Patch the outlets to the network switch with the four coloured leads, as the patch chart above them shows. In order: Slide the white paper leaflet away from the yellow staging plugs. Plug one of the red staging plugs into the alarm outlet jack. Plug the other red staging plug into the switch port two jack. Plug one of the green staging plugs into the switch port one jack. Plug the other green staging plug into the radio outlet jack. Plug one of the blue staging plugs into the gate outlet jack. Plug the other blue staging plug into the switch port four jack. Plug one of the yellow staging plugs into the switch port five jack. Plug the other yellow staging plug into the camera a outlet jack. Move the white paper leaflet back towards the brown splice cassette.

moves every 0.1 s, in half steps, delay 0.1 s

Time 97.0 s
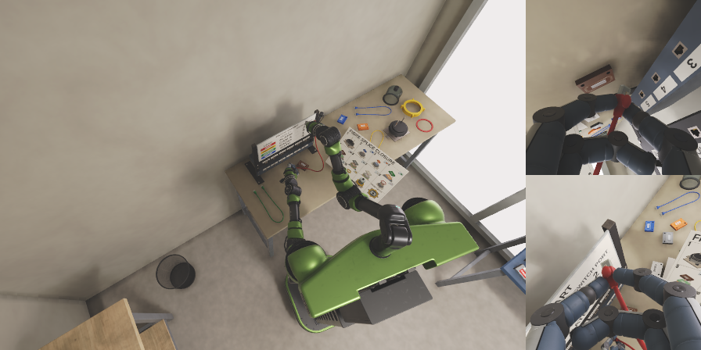C563 R561812479512571570595513471000t500486647i512508643m488478597e600837384 L538899460529565570447450568000t500516648i512495641m488521597e531858324

R501568498497468492500 L469498485516520536500
R501572498496468494500 L472498484516520536500
R501572498495468496500 L469496485514520536500
R499574497496468498500 L472498484514520536500
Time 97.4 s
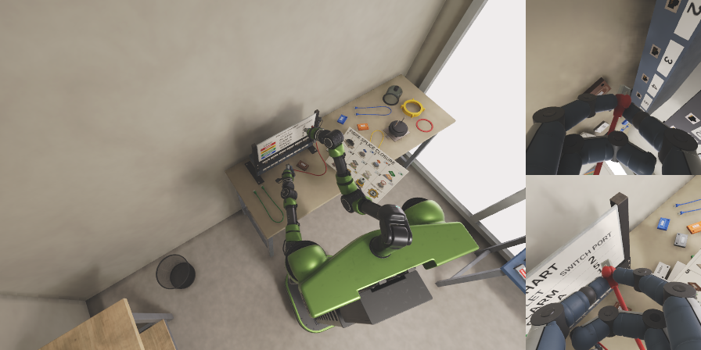C563 R561824479501572570599508490000t500486647i512508643m488478597e607842381 L533899458523564573469433568000t500516648i512495641m488521597e530859320

R499578497496468500500 L470498483511522537500
R500582500496468503500 L470498483511522537500
R500584500496468505500 L470498483509522536500
R500586500495468506500 L472500484508522535500
